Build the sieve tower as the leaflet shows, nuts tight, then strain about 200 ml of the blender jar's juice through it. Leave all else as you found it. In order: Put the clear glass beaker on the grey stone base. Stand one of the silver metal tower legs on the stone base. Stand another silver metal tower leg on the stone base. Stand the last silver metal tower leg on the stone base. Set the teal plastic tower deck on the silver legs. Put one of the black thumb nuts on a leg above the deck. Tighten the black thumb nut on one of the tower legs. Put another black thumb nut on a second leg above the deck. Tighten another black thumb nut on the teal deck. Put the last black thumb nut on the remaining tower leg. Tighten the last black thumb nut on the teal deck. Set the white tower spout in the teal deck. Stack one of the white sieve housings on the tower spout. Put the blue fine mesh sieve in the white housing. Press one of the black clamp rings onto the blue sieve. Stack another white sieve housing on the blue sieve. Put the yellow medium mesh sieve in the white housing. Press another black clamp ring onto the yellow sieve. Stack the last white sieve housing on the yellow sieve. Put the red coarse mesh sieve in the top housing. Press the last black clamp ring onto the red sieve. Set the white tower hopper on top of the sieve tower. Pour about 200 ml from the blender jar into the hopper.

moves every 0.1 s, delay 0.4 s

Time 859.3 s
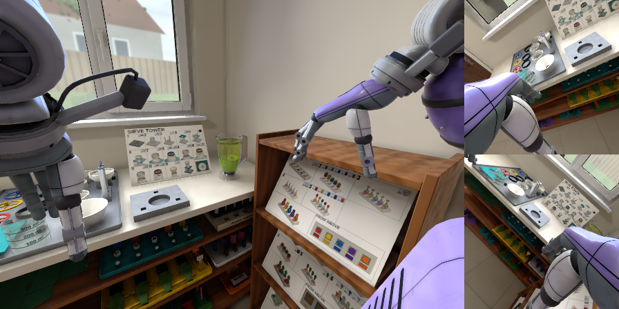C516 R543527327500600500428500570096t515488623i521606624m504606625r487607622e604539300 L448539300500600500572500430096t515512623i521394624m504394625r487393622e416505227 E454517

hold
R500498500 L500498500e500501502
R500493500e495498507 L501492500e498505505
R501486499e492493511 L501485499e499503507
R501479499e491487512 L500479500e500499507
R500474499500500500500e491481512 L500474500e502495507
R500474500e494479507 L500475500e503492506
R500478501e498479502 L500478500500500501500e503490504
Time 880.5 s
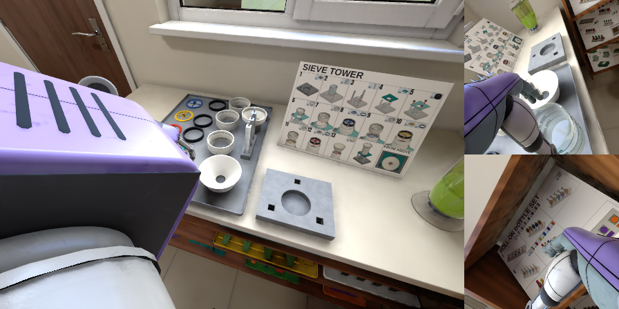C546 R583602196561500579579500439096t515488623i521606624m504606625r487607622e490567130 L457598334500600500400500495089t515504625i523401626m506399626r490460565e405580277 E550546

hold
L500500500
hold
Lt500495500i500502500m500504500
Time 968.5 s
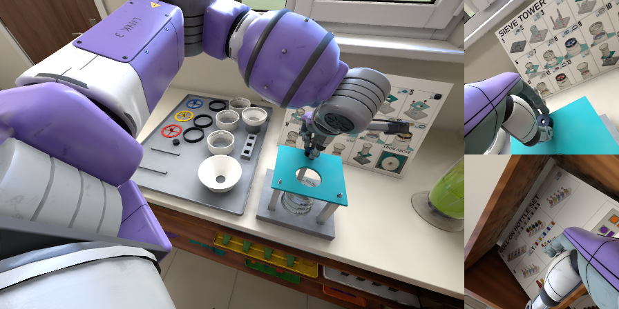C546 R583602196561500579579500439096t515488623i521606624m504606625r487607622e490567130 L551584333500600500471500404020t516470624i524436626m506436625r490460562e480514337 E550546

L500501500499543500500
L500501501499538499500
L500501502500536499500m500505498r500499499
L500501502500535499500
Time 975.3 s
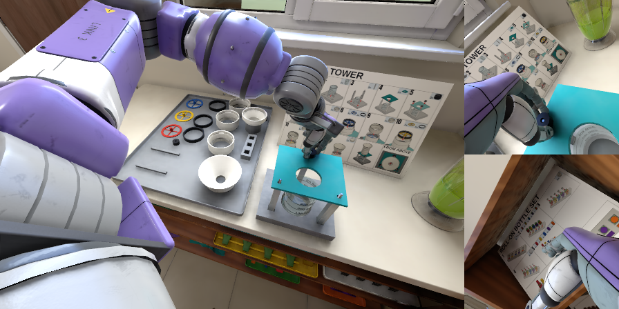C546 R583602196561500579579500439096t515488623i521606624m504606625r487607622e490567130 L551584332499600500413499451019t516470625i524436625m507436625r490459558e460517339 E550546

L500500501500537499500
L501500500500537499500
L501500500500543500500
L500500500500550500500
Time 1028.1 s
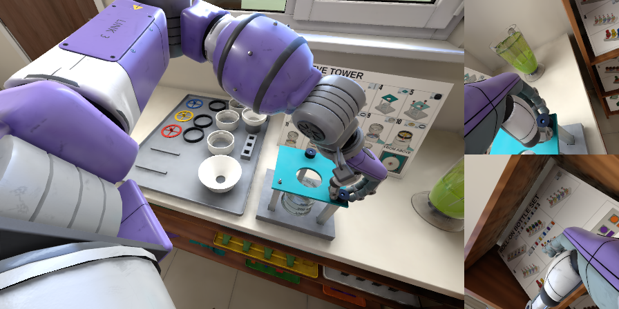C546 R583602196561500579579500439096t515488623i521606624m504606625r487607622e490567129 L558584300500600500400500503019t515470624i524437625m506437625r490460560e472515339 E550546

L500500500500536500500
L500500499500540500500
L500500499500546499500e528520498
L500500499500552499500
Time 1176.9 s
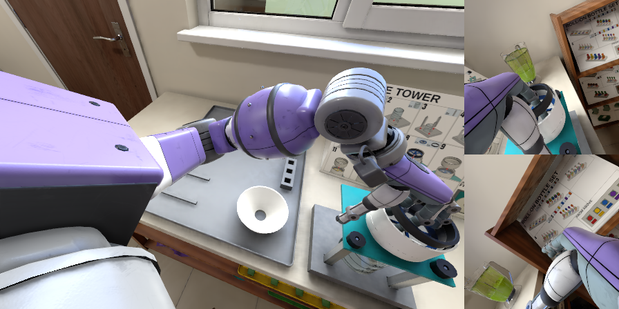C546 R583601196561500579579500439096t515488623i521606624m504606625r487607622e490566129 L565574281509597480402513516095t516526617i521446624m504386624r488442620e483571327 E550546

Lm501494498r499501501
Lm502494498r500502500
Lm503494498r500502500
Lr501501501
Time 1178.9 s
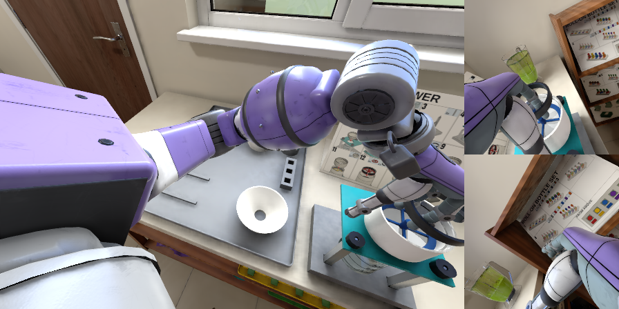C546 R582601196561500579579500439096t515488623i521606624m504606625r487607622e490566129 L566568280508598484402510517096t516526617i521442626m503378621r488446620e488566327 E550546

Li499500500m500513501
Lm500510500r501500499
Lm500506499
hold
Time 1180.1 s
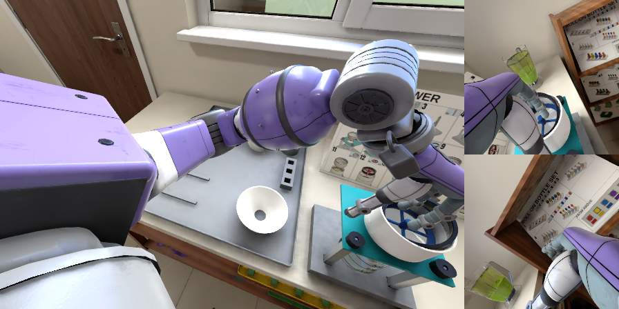C546 R582601196561500579579500439096t515488623i521606624m504606625r487607622e490566129 L566568280508598484402511517088t516526617i521441626m504406625r488440622e488566327 E550546

hold
hold
hold
L500505500
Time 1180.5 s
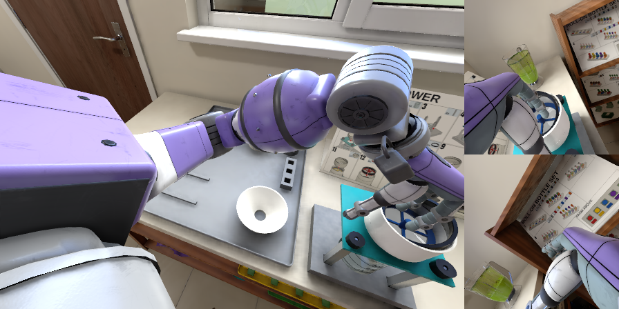C546 R582601196561500579579500439096t515488623i521606624m504606625r487607622e490566129 L565569280509598484402511516088t516526617i521441626m504406625r488440622e487567327 E550546

L500509500
L500510500
L500508500
L500506500
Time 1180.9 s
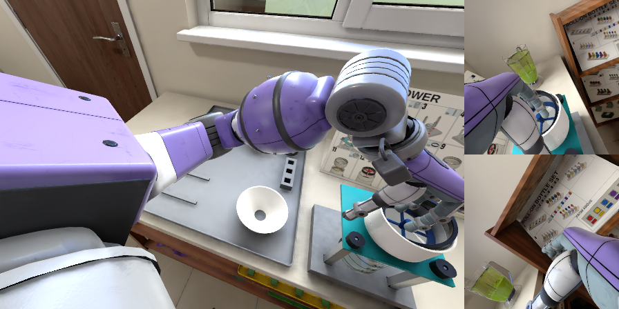C546 R582601196561500579579500439096t515488623i521606624m504606625r487607622e490566129 L566570280509598485402511516088t516526617i521441626m504406625r488440622e487568327 E550546

L500504500
L500503500
hold
hold
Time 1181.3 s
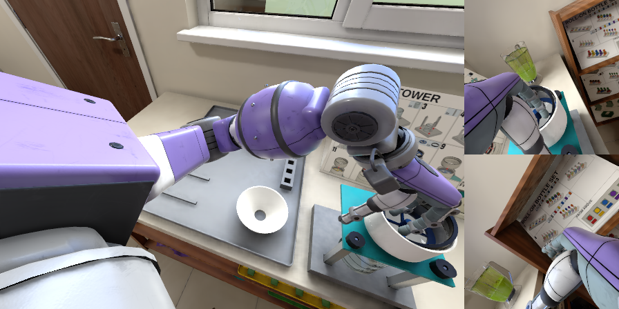C546 R582601196561500579579500439096t515488623i521606624m504606625r487607622e490566129 L566574280509598484402511516088t516526617i521441626m504406625r488440622e485570327 E550546

Li500503500m500494500r500506498
Li500505499
Li500505499m500494500
Li500506498m501494499
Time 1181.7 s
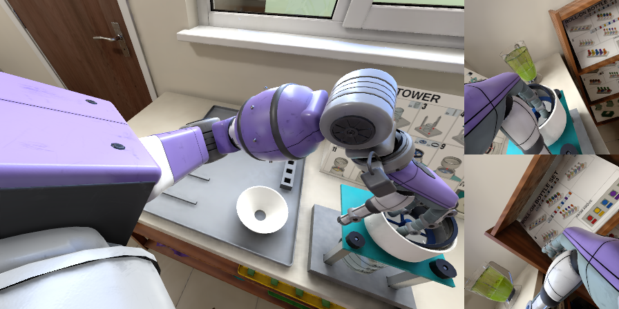C546 R582601196561500579579500439096t515488623i521606624m504606625r487607622e490566129 L566574280509598485402511516088t516526617i521441626m504406625r488440621e485570326 E550546

Li500506498m501494499r500501499
Li500506498m501494499r500502499
Li499506498m500494499r500503499
Lm500494499
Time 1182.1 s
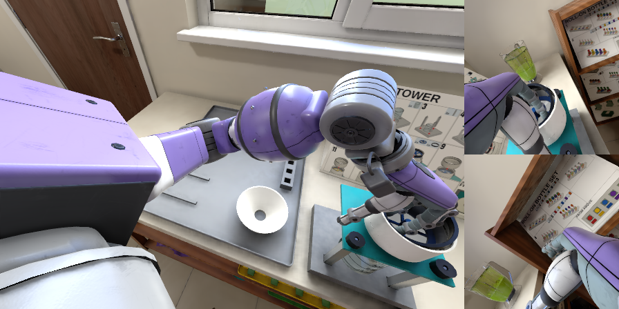C546 R582601196561500579579500439096t515488623i521606624m504606625r487607622e490566129 L565575280509598485402511516089t516526617i521445625m504401626r488446620e485570326 E550546

Li500500499m499494499
Li500499500m498494499
Lr500501499
Li500499501m498498500
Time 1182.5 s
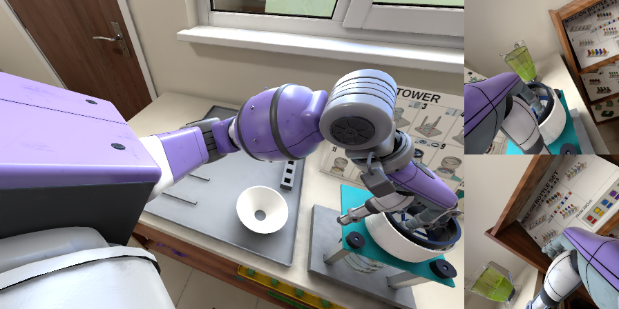C546 R582601196561500579579500439096t515488623i521606624m504606625r487607622e490566129 L565575280509598485402511516088t516526617i521452623m505395625r488448619e485570326 E550546

Li500498501m499499501r500501500
Li500496501m500501501r500496501
Lm502501501r500496501
L500500500i500496501m503501501r500496501
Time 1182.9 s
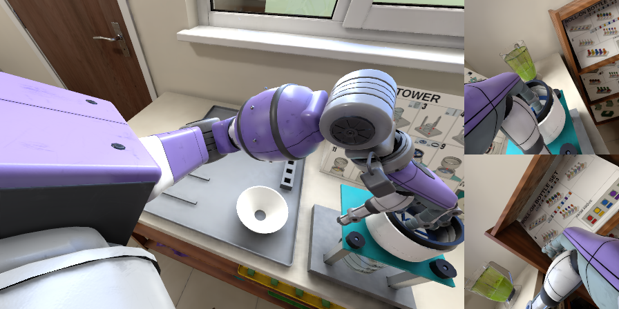C546 R582601196561500579579500439096t515488623i521606624m504606625r487607622e490566129 L565575280509598485402511516091t516526617i520451622m503390624r488449618e485570326 E550546

Li500495501m503499500r500496501
Li500495501m501499499r500496501
Li500495501m499499499
Lm497498499
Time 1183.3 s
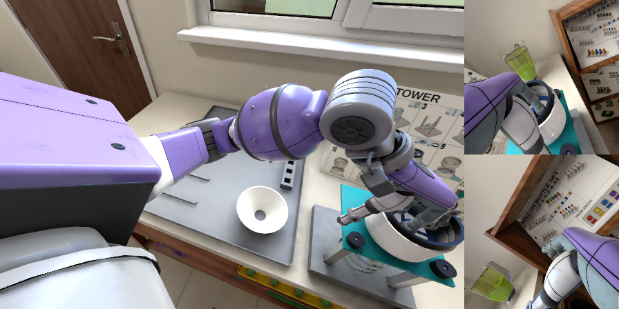C546 R582601196561500579579500439096t515488623i521606624m504606625r487607622e490566129 L566575280509598485402511516092t516526617i521447624m504391625r488446619e485570326 E550546

Lm497498499
Lm496497499
Lm498497499
Li501500501m499497500
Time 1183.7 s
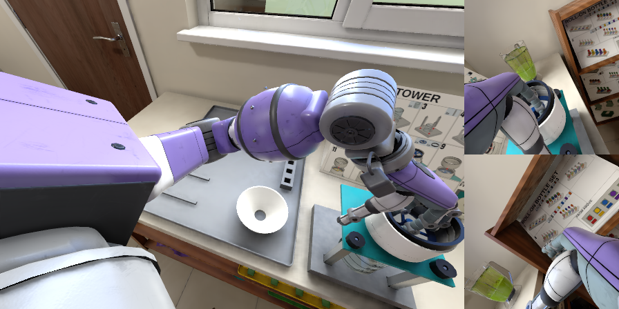C546 R582601196561500579579500439096t515488623i521606624m504606625r487607622e490566129 L565575280509598485402511516095t516526617i521441625m505391625r488442620e485570326 E550546

Li501501500m502498500
Li501502500m503500500
L500499500i500501500m505502501
L500497500i500499500m502502500
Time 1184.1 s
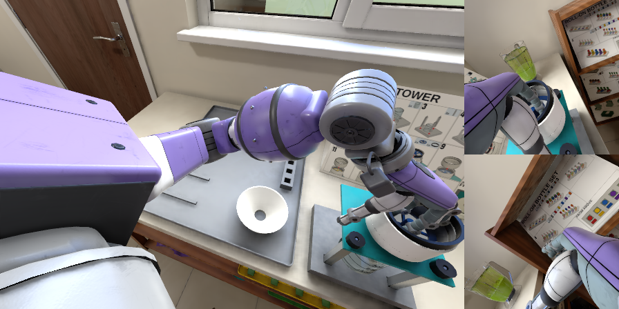C546 R583601196561500579579500439096t515488623i521606624m504606625r487607622e490566129 L565575280509598485402511516096t516526617i521440625m502390624r488442620e485570326 E550546

L501493500500501500500m499501500
L501490500
L500487500m498499500
L500486500
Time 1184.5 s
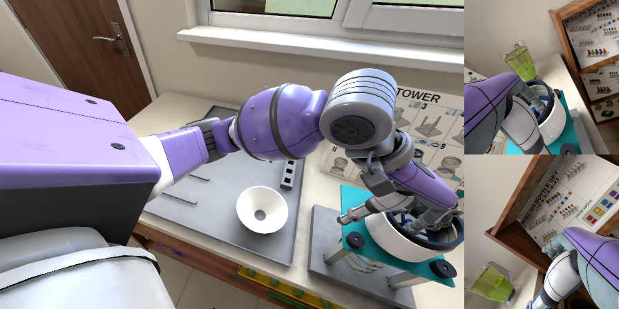C546 R582601196561500579579500439096t515488623i521606624m504606625r487607622e490566129 L565574280509598485402511516096t516526617i522442625m506390625r488442620e485570326 E550546

L500487500
L500493500
hold
L500500500
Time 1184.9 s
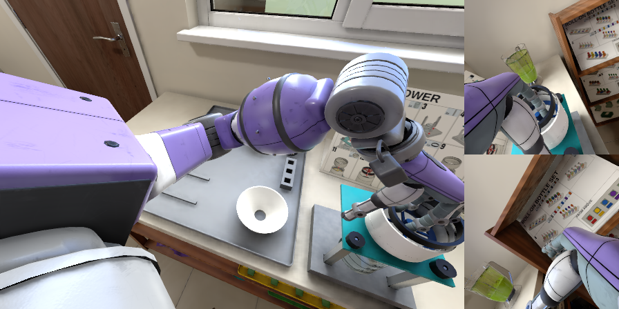C546 R582601196561500579579500439096t515488623i521606624m504606625r487607622e490566129 L565570280509598484402511517096t516526617i522440625m504390625r488442620e487568327 E550546

hold
Lm500510501
Lm500514501
Lm500513501
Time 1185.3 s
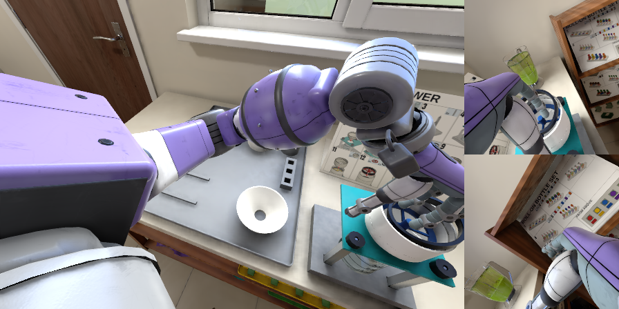C546 R582601196561500579579500439096t515488623i521606624m504606625r487607622e490566129 L566567280509598484402511517096t516526617i522440625m504390625r488442620e488566328 E550546

Lm500508499
Lr500499501
hold
hold
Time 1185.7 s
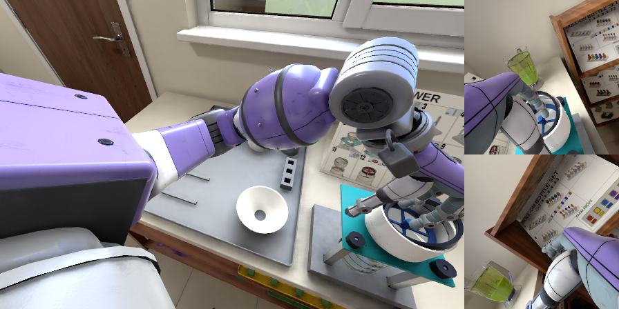C546 R582601196561500579579500439096t515488623i521606624m504606625r487607622e490566129 L566567280509598484402511517090t516526617i522440625m504403626r488442620e488566328 E550546

hold
hold
hold
L500501500
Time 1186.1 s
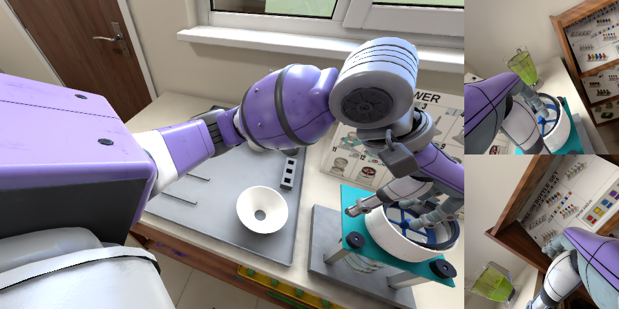C546 R582601196561500579579500439096t515488623i521606624m504606625r487607622e490566129 L566567280509598484402511517088t516526617i522440625m504407625r488440621e488566328 E550546

L500502500500499500500
L500503500
L500504500
L500505500
